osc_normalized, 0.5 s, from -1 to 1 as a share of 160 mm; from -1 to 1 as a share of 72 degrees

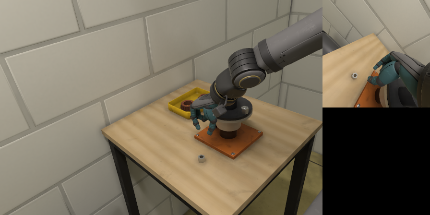R 442 152 97, 0 -1 -100, 100 4 0, 14, tips 12 20 104, 12 58 106, 6 36 62. Base. Camera 67 562 504, 69 -52 -51, -65 -75 -12

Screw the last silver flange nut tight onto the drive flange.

[-0.014, 0.049, -0.175, 0.000, 0.004, -0.015, 0.65, 0.000, 0.000, 0.000, 0.000, 0.000, 0.000, 0.000, 0.000, 0.000, 0.000, 0.000, 0.000]
